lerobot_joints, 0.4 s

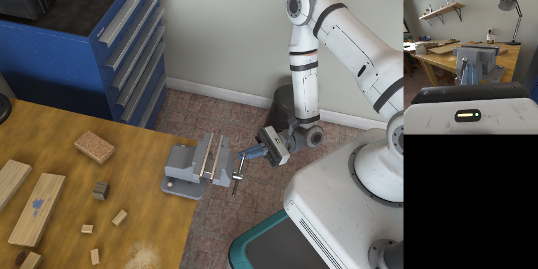R joints 7 80 135 -88 -92 -35, 319 192 94, 17 99 1, 99 -17 1, 0. Torso joints 594. Camera 10 557 823, 48 -34 -81, -52 -85 5
{"j1.pos": 7.1, "j2.pos": 79.8, "j3.pos": 134.7, "j4.pos": -88.0, "j5.pos": -91.8, "j6.pos": -35.2, "grip.pos": 0, "t1.pos": 593.8}

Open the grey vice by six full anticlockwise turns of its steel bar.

{"j1.pos": -11.9, "j2.pos": 87.8, "j3.pos": 138.4, "j4.pos": -75.5, "j5.pos": -106.0, "j6.pos": -44.9, "grip.pos": 0, "t1.pos": 593.9}
